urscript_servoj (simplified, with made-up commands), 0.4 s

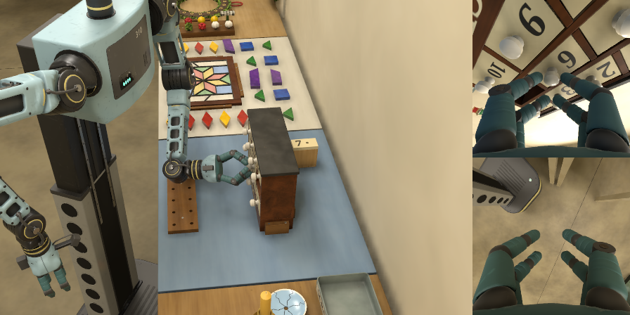R joints 20 117 -105 132 14 -13 114, 86 -422 138, 7 7 -99, 72 -70 0, 30, tips 18 -23 131, 19 23 131, -19 23 131, -19 -23 131. L joints 2 19 -75 75 -93 -91 -12, 379 123 147, 96 22 18, -28 65 70, 23, tips 18 20 130, 19 -19 130, -19 -9 127, -19 10 127. Torso joints 897. Base. Camera 775 -1052 1215, -26 72 -64, 94 34 0
right: servoj([0.3537, 2.0385, -1.8374, 2.3057, 0.2383, -0.2214, 1.9971])
right: rq_move(187)
right: set_thumb([0.018, -0.023, 0.131])
right: set_index([0.019, 0.023, 0.131])
right: set_middle([-0.019, 0.023, 0.131])
right: set_ring([-0.019, -0.023, 0.131])
left: servoj([0.0384, 0.3391, -1.3135, 1.3025, -1.6305, -1.5848, -0.2067])
left: rq_move(203)
left: set_thumb([0.018, 0.020, 0.130])
left: set_index([0.019, -0.019, 0.130])
left: set_middle([-0.019, -0.009, 0.127])
left: set_ring([-0.019, 0.010, 0.127])
set_torso([0.897])
set_base([0.000, 0.000, 0.0000])

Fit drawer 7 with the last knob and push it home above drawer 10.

right: servoj([0.3503, 2.0306, -1.8315, 2.3106, 0.2365, -0.2322, 1.9911])
left: servoj([0.0329, 0.3385, -1.3164, 1.3085, -1.6338, -1.5898, -0.2121])
left: rq_move(185)
left: set_thumb([0.018, 0.023, 0.131])
left: set_index([0.019, -0.024, 0.131])
left: set_middle([-0.019, -0.023, 0.131])
left: set_ring([-0.019, 0.023, 0.131])
set_base([0.000, 0.000, 0.0001])
